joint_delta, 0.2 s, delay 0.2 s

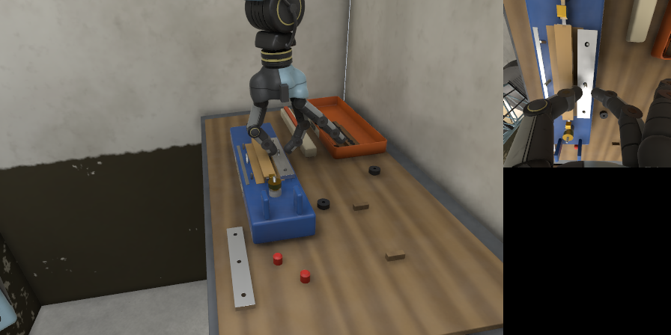R joints -6 35 -10 105 9 40 27, 702 -21 106, 0 -1 -100, 81 -58 1, 14, tips 0 -20 176, 30 121 160, 0 17 178, -30 124 157. Torso joints 498. Camera 197 -489 455, 57 65 -50, 72 -69 -7

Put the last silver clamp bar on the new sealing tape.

R496480496495495524504499t500501500i500504496m500500500r500501499
